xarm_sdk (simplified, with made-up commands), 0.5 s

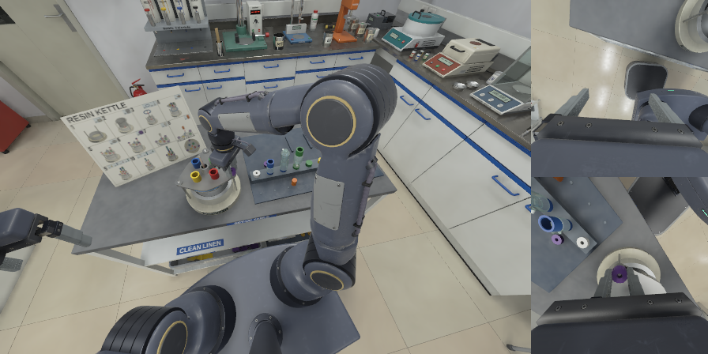R 428 -56 164, 0 0 -100, -72 70 0, 26. L 271 340 286, 0 0 -100, 0 -100 0, 110. Base. Head -22 55. Camera 38 -26 659, 53 -22 -82, -37 -93 0
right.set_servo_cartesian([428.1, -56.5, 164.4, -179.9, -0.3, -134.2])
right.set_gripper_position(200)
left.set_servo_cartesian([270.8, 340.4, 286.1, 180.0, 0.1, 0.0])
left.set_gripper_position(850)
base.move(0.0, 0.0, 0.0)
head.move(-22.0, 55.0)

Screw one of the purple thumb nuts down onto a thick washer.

right.set_servo_cartesian([429.6, -56.1, 164.8, -179.6, 0.4, -133.9])
right.set_gripper_position(277)
left.set_servo_cartesian([271.3, 340.4, 286.0, 180.0, 0.1, 0.0])
base.move(0.2, 0.2, 0.0)
